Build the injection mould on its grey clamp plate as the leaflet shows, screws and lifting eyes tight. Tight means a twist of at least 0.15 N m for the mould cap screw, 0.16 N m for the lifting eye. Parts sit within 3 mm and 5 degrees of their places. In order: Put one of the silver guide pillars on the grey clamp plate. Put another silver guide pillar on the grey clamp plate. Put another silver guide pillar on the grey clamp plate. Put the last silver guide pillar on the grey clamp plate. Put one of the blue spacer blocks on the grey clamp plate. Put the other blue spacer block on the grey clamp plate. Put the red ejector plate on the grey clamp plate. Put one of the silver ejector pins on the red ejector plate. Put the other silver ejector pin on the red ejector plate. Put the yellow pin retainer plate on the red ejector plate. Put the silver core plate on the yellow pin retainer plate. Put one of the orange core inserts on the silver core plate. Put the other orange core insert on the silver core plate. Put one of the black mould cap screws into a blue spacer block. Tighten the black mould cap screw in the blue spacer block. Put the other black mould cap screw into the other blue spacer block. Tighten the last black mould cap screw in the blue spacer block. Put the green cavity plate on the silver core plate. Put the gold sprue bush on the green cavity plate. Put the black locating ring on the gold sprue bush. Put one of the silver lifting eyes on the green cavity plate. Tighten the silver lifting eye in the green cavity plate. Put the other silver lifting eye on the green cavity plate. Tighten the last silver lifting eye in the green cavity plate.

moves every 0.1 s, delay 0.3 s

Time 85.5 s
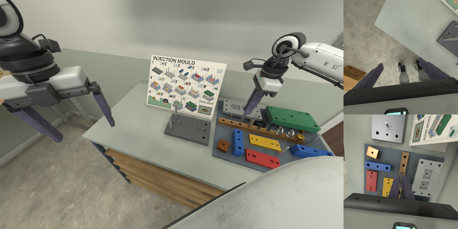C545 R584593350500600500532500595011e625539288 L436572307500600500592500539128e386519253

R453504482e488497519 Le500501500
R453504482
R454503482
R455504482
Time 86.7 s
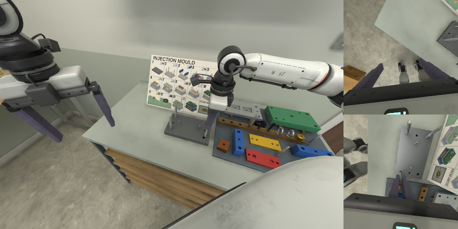C545 R537599332500600500532500595011e608539310 L436572307500600500592500539128e386519253

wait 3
R500503500
R499506500
R499507500
R500507500
R500509500
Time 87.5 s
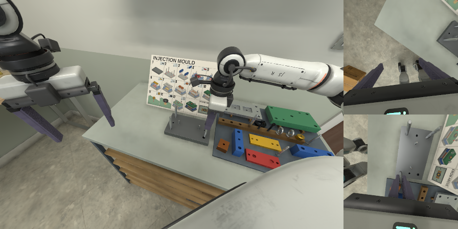C545 R537599332500600500532500595011e608539310 L436572307500600500592500539128e386519253

R500511500
R500509500
R500506500
hold
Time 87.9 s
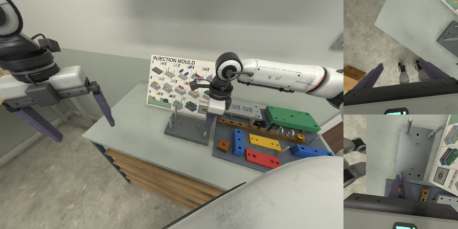C545 R537602332500600500532500595011e608540310 L436572307500600500592500539128e386519253

R500501500
hold
hold
R500501500500500500513
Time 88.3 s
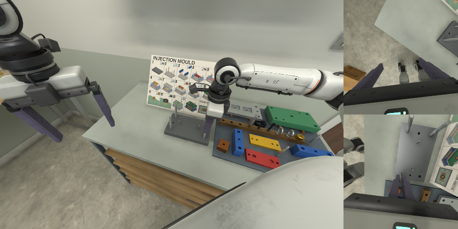C545 R537606332500600500532500595011e608541310 L436572307500600500592500539128e386519253

hold
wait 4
R500494500
R500486500
R500475500
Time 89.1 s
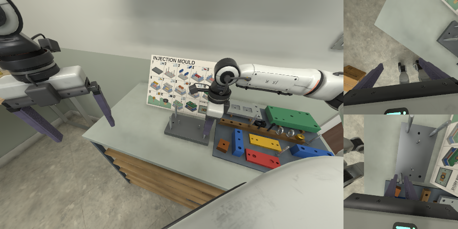C545 R537606332500600500532500595024e608541310 L436572307500600500592500539128e386519253

R502467500500500500506
R509470502
R518479505
R531490508
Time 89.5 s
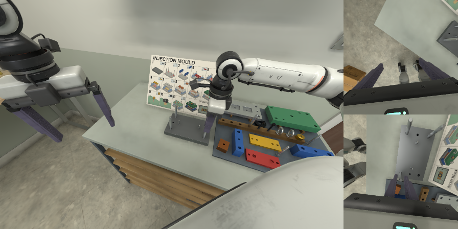C545 R537601332500600500532500595024e608539310 L436572307500600500592500539128e386519253

R542497511
R549501512
R551501513
R551501513
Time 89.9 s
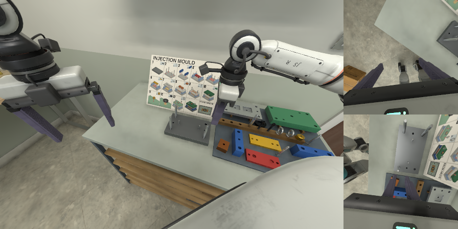C545 R545590334500600500532500595030e613537305 L436572307500600500592500539128e386519253

R551501514
R551501514
R550501513
R546501512
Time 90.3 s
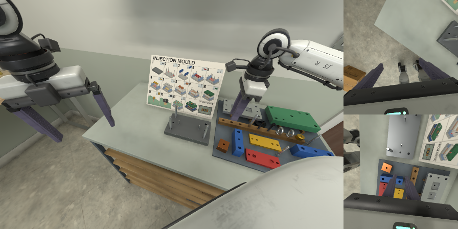C545 R567590340499600500532500595030e623539292 L436572307500600500592500539128e386519253

R541501511
R529501508
R518500504
R508500502
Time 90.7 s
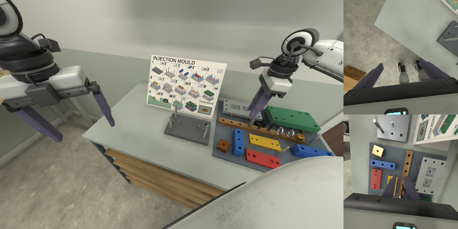C545 R589591345499600500532501595030e627539283 L436572307500600500592500539128e386519253

hold
hold
hold
hold
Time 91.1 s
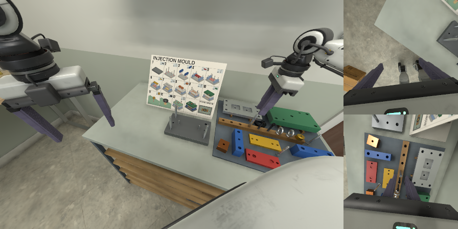C545 R598591348500600500532500595030e628539280 L436572307500600500592500539128e386519253

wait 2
R500507500
R500516500
R500524500
R500528500e502503497
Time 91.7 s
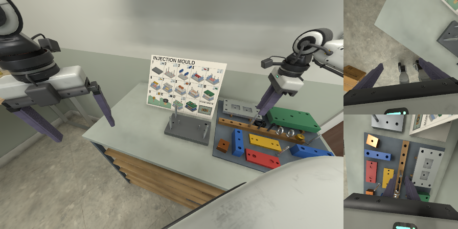C545 R598591348500600500532500595030e628539280 L436572307500600500592500539128e386519253

R500524499e501504497 Le500501501
R500516499
R500507501
hold
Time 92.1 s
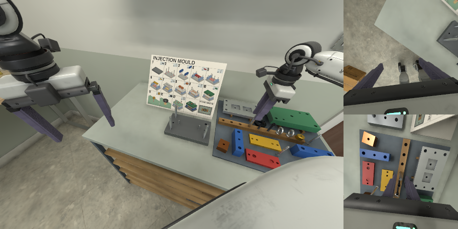C545 R598600348500600500532500595030e628539279 L436571307500600500592500539128e386519253

hold
R500499500500500500470
hold
hold
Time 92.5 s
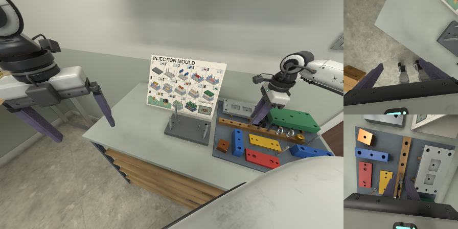C545 R598605348500600500532500595030e629540279 L436572307500600500592500539128e386519253

hold
hold
hold
hold
hold
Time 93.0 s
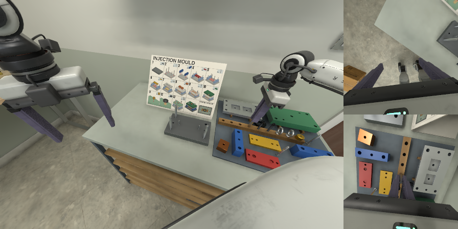C545 R598605348500600500532500595011e629540279 L436572307500600500592500539128e386519253

R500495500
R500489500
R500482500
R499477500
R493478500
R486483501
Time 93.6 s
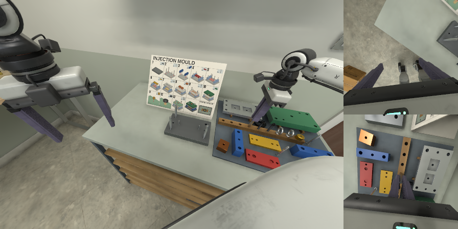C545 R598603348500600500532500595011e629540279 L436572307500600500592500539128e386519253

R474492503
R463499504
R455503504
R451504505
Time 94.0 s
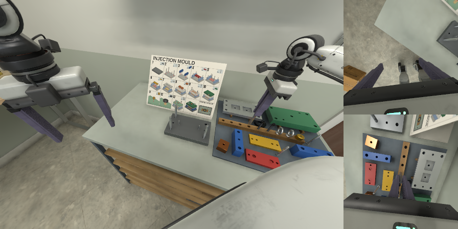C545 R595594348500600500532500595011e628539281 L436572307500600500592500539128e386519253

R450504505
R451504505
R451504505
R452504504
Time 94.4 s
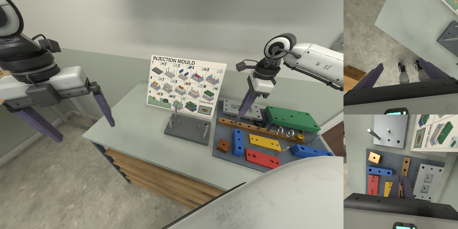C545 R576594350500600500532500595011e622539292 L436572307500600500592500539128e386519253

R458503504e476497524
R467503503e481496518
R479504502
R490506501
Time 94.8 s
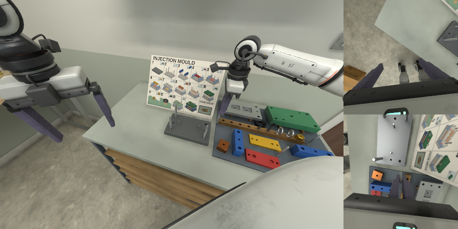C545 R555596352500600500532500595011e612539306 L436572307500600500592500539128e386519253

R497505500
hold
hold
R500499500
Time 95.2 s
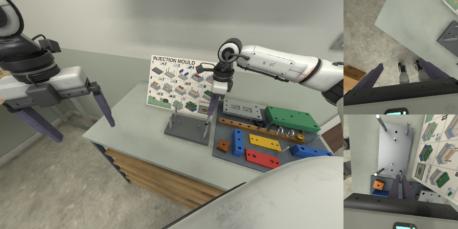C545 R544598353500600500532500595011e606539311 L436572307500600500592500539128e386519253

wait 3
R500503500
R500507500
R500507500
R500506500
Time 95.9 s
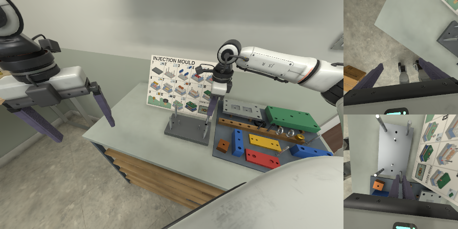C545 R544599353500600500532500595011e606539311 L436572307500600500592500539128e386519253

R500509500
R500511500
R500509500
R500506500
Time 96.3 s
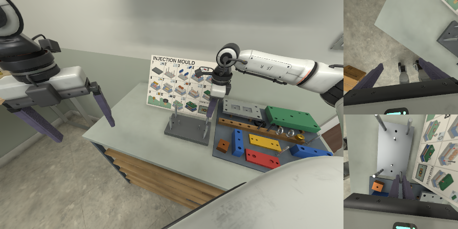C545 R544602353500600500532500595011e606540311 L436572307500600500592500539128e386519253

hold
R500501500
hold
hold
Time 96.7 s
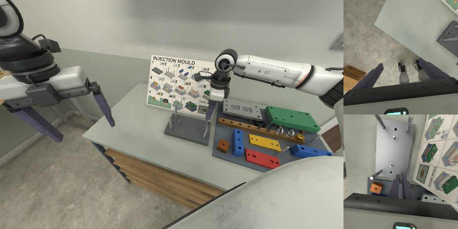C545 R544606353500600500532500595011e607541311 L436572307500600500592500539128e386519253

hold
R500501500500500500513
hold
hold
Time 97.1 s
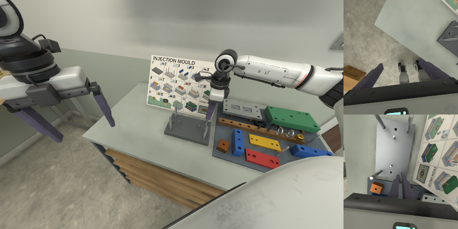C545 R544606353500600500532500595011e607541311 L436572307500600500592500539128e386519253

hold
hold
hold
hold
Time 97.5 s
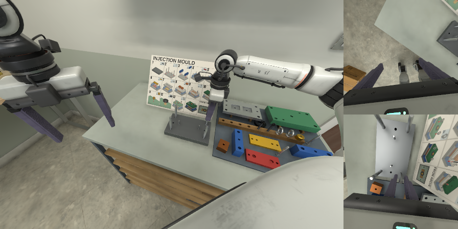C545 R544606353500600500532500595024e607541311 L436572307500600500592500539128e386519253

hold
hold
hold
R500493500
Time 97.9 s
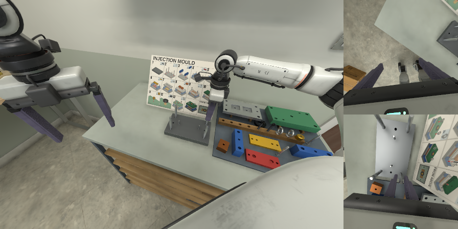C545 R544606353500600500532500595024e607541311 L436572307500600500592500539128e386519253

R500485500
R500474500
R501467499500502500520
R504473496500507500500
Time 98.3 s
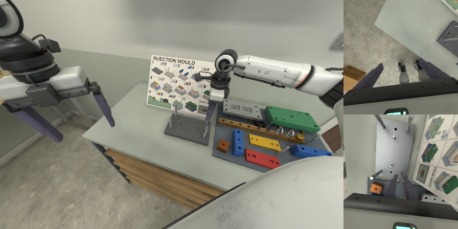C545 R544606353500600500532500595024e607541311 L436572307500600500592500539128e386519253

R508485492500513499500
R515499486500522499500
R520508481500530500500
R523512478500535500500
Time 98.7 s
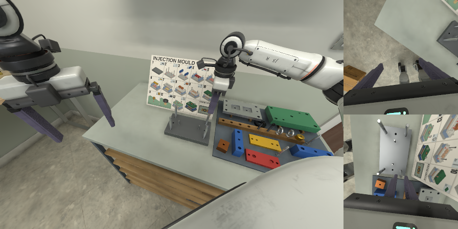C545 R545593352500600500537500593024e607538311 L436572307500600500592500539128e386519253

R524513477499538500500
R524514476499539500500
R524514476500538500500
R525514477500538500500
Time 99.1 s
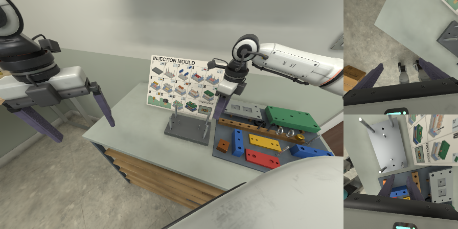C545 R553595345501600501572499570044e615539303 L436572307500600500592500539128e386519253

R524514477500538500500
R523513478499536500500
R521511480499532500500e513501471
R515508486500523500500e508503478 Le500498499
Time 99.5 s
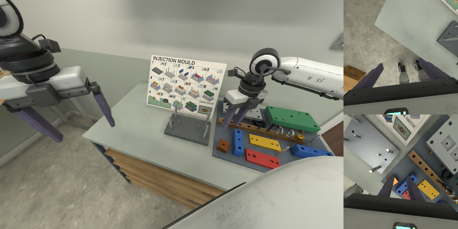C545 R562600335500600500597499525044e624539290 L436572307500600500592500539128e386519253

R509505491500514500500
R504502497500507500500
R501501499
hold
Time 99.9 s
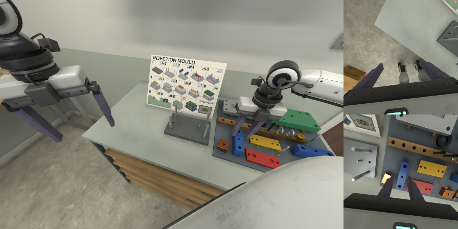C545 R572606326500600500596500471044e629539277 L436572307500600500592500539128e386519253

hold
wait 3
R500505500
R500510500
R500515500
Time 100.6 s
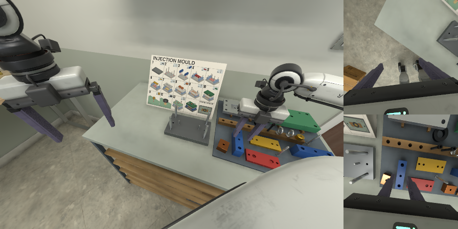C545 R573606325500600500594500465044e630540275 L436572307500600500592500539128e386519253

R500518500
R500515500
R500509500
R500504500
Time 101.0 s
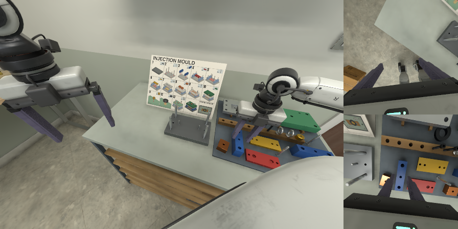C545 R573610325500600500594500465044e630540275 L436572307500600500592500539128e386519253

hold
hold
R500500500500500500460
R500500500500500500460
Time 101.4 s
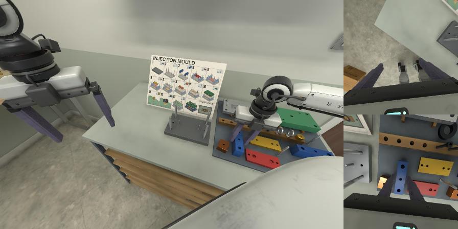C545 R573615325500600500594500465044e630540276 L436572307500600500592500539128e386519253

R500500500500500500460
R500500500500500500469
hold
hold
hold
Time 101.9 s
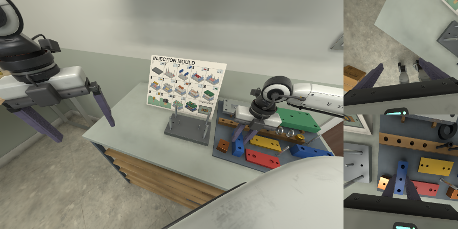C545 R573615325500600500594500465032e630540276 L436572307500600500592500539128e386519253

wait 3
R500494500
R499486501
R495474502
R489466504
R478466509
R468469514
R462470517500499500500
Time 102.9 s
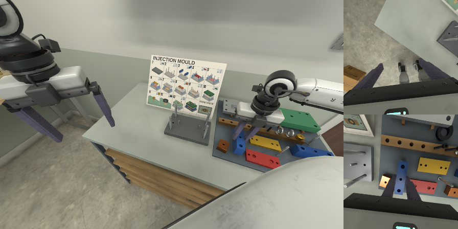C545 R572609325500600500594500465032e629539276 L436572307500600500592500539128e386519253

R460469517
R463472515
R468477513
R473485512
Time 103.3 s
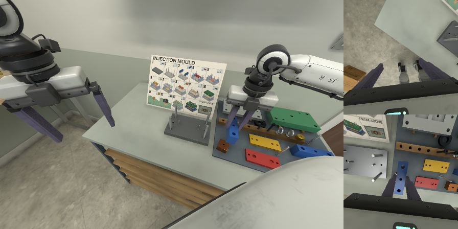C545 R562597329500600500594500466032e623539291 L436572307500600500592500539128e386519253

R474492512e479494521
R467497514e473493524
R457499518500499500500e463492529
R452499520
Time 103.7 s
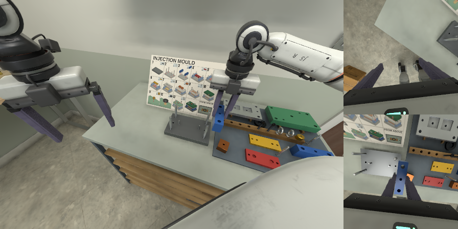C545 R546586337500600499594500466032e611537306 L436572307500600500592500539128e386519253

R451498521
R451499521
R451500521
R457500518
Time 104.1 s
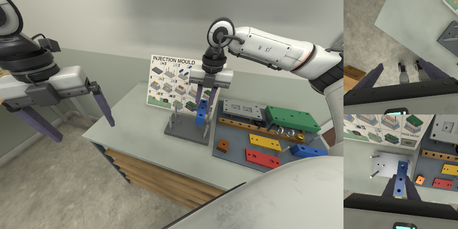C545 R528585344501600499594499467032e596533319 L436572307500600500592500539128e386519253

R465500515501499501500
R478502510
R490504505
R497503502
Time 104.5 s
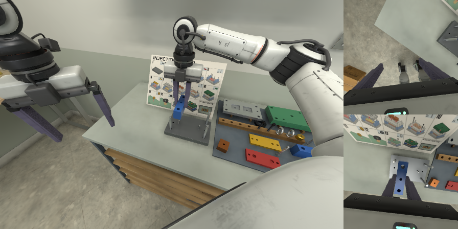C545 R509585352501600499594499467032e575532327 L436572307500600500592500539128e386519253

hold
hold
hold
hold
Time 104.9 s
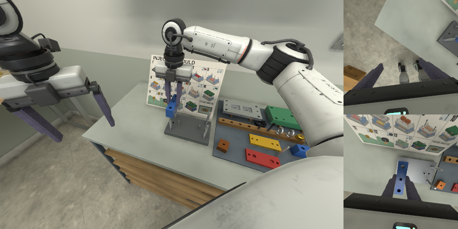C545 R501587356500600499595500468032e569532329 L436572307500600500592500539128e386519253

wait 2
R501502499
R501506499
R500507500500500499500
R500507500
R500510499
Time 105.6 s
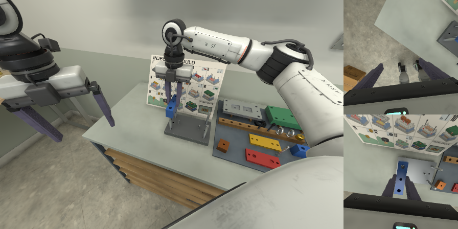C545 R501587356500600499595500468032e570533329 L436572307500600500592500539128e386519253

R500514499
R500516500
R500517500
R500517500
